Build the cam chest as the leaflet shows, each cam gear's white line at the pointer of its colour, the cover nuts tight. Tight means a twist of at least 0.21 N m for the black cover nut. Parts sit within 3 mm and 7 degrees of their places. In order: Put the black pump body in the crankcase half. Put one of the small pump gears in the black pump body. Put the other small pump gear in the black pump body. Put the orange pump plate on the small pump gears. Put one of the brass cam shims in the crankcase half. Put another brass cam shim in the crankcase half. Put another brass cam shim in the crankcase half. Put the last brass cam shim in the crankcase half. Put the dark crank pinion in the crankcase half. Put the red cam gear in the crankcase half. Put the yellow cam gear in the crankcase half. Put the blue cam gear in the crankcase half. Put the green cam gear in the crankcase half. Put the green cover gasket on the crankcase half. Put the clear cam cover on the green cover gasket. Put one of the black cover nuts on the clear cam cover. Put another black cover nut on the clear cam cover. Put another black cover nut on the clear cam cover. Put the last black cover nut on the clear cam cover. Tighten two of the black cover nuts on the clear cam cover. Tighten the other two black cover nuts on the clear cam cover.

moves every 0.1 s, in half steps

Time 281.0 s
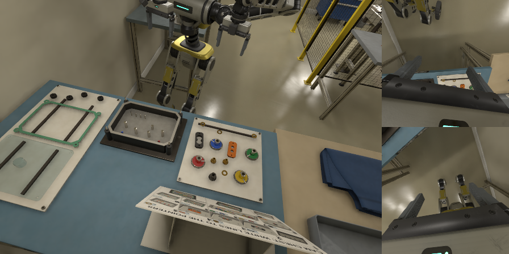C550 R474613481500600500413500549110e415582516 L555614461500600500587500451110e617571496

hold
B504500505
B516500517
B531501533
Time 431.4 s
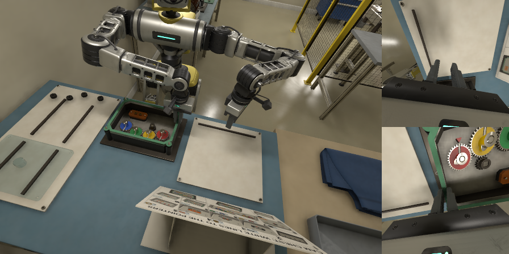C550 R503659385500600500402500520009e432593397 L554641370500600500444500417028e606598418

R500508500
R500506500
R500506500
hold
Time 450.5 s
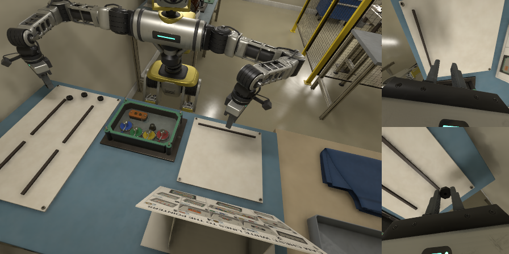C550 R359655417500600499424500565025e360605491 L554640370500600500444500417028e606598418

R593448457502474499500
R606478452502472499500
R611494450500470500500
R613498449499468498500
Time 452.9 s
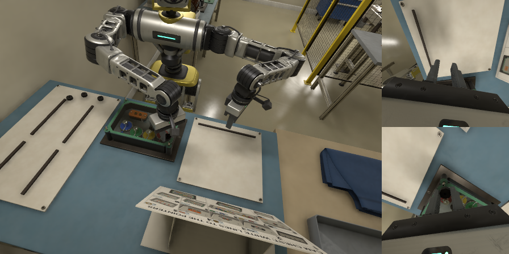C550 R494651356500600500416500446025e435592397 L554641370500600500444500417028e606598418

R513510489
R504506494
R500500496497500499500
R499500498
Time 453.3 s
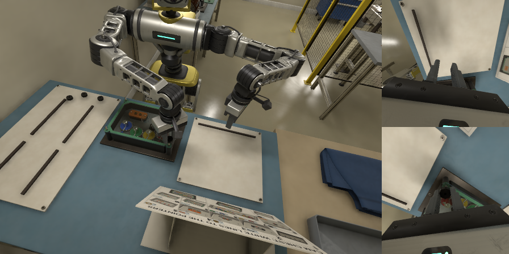C550 R497652355500600500417500444025e438593397 L554641370500600500444500417028e606598418

hold
hold
hold
R500502500500492500500
R500504500500484500500
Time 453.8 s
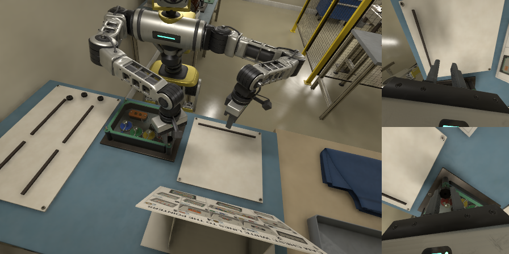C550 R496652355500600500418500442025e438593397 L554640370500600500444500417028e606598418

R500504500500480500500
R499506498501478502500
R499508498501482502500
R500512500500488500500
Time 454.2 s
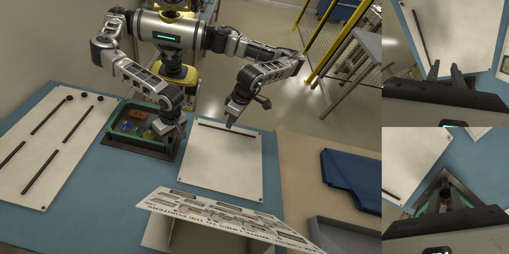C550 R496654354500600500428500431025e439594397 L554641370500600500444500417028e606598418

R501516502
R500518500
R500512500
hold
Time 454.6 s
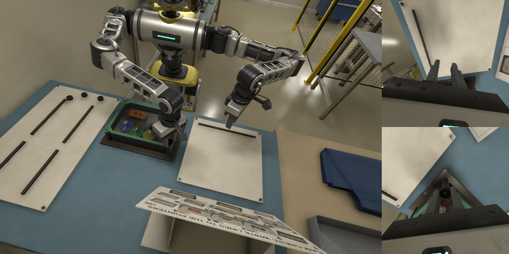C550 R496657355500600500429500429025e438596397 L554640370500600500444500417028e606598418

hold
R500504500500544500500
R500504500500590500500
R500504500500610500500
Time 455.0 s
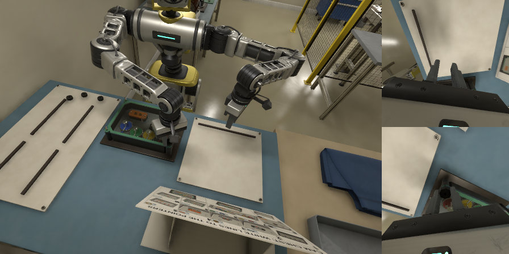C550 R496657355500600500407500464025e439595397 L554640370500600500444500417028e606598418

R500504500500610500500
R500504500500610500500
R500504500500612500500
R500504500500612500500
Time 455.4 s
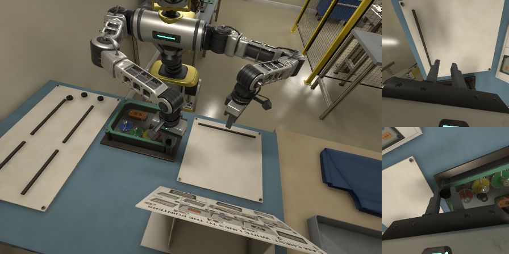C550 R496657355500600500410500543025e439595397 L554640370500600500444500417028e606598418

R500504500500610500500e503490501
R500502500500610500500
R500502500500612500500
R500502500500612500500
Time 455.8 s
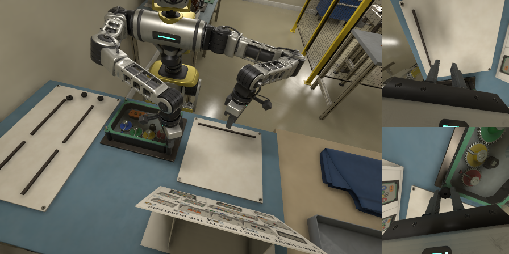C550 R496657355500600500469500595025e439593398 L554640370500600500444500417028e606598418

R500502500500610500500
R500502500500608500500
R499502498500610500500
R499502498500610500500
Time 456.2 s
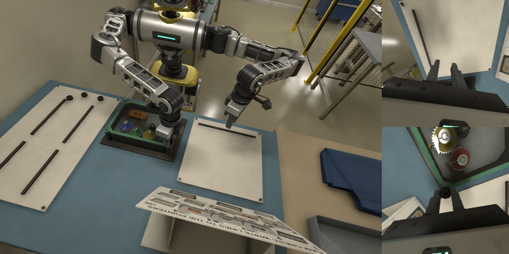C550 R496657355500600500538500592025e439591398 L554640370500600500444500417028e606598418

R499502498500610500500
R499502498500610500500
R499502498500610500500e505488502
R499502498500610500500
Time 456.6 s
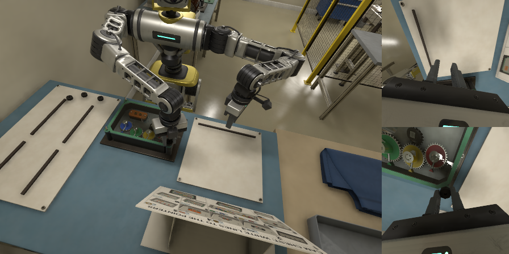C550 R496657355500600500593500536025e440590398 L554640370500600500444500417028e606598418

R499502498500610500500
R499502498500608500500
R499502498500608500500
R499502498500610500500
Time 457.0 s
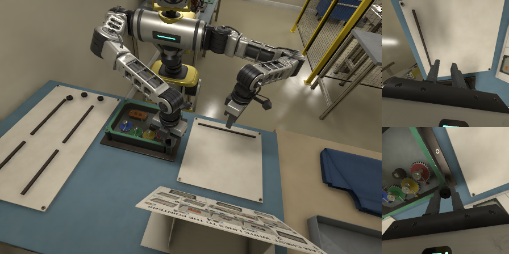C550 R496657355500600500591500458025e441588399 L554640370500600500444500417028e606598418

R499502498500610500500
R499502498500610500500e508482505
R499502498500610500500
R500502500500610500500
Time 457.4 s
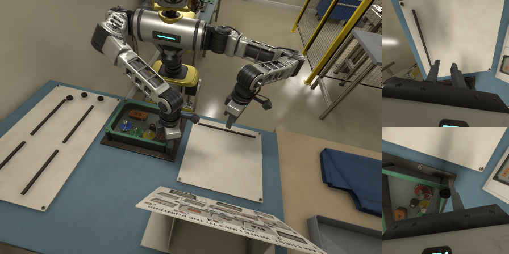C550 R496657355500600500522500402025e443584399 L554640370500600500444500417028e606598418

R500502500500606500500
R500502500500584500500
R500502500500556500500
R500502500500530500500
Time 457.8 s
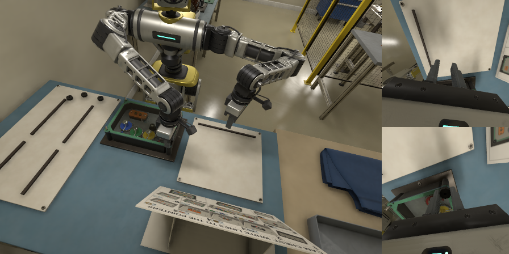C550 R496657355500600500468500405025e444582400 L554640370500600500444500417028e606598418

hold
hold
R500502500500498500515
R500500500500498500508
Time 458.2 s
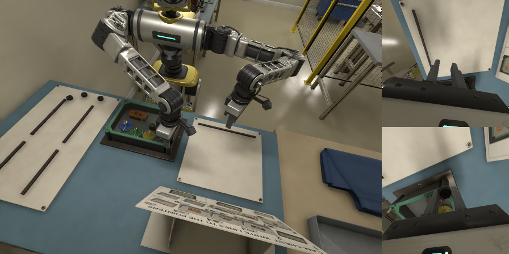C550 R496657355500600500466500406030e444582400 L554640370500600500444500417028e606598418

hold
hold
R498496501
R493482503500496500500
